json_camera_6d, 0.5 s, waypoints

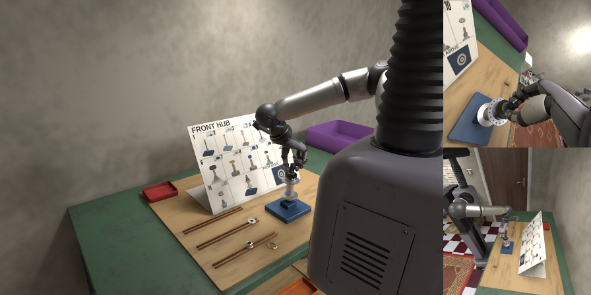R 218 61 865, 1 93 37, 96 -11 25, 14, tips 12 25 105, 21 51 106, 5 52 105, -8 34 55. Base. Camera 549, -1 -93 -37
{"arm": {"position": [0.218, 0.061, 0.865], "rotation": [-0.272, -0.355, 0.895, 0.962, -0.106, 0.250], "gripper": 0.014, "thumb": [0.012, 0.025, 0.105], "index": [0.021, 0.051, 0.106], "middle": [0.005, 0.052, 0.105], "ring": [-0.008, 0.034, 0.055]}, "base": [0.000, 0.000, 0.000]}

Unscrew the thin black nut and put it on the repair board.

{"arm": {"position": [0.218, 0.061, 0.865], "rotation": [-0.500, -0.316, 0.806, 0.866, -0.189, 0.463], "gripper": 0.000, "thumb": [0.013, 0.031, 0.104], "index": [0.019, 0.047, 0.105], "middle": [0.005, 0.048, 0.105], "ring": [-0.008, 0.034, 0.055]}, "base": [0.000, 0.000, 0.000]}
